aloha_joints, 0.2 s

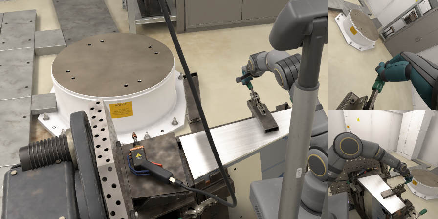R joints -24 39 -23 86 5 15 3, 641 55 917, 11 -13 -99, 99 4 10, 0, tips 30 54 86, 17 35 53, 5 34 53. Torso joints 522. Camera -1010 616 2075, 80 -11 -59, -16 -99 -3
[-0.425, 0.675, -0.396, 1.507, 0.089, 0.265, 0.051, 0.00, 0.030, 0.054, 0.086, 0.017, 0.035, 0.053, 0.005, 0.034, 0.053, 0.522]

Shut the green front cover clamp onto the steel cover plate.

[-0.372, 0.770, -0.351, 1.474, 0.103, 0.203, 0.036, 0.00, 0.029, 0.055, 0.086, 0.017, 0.035, 0.054, 0.005, 0.034, 0.055, 0.521]
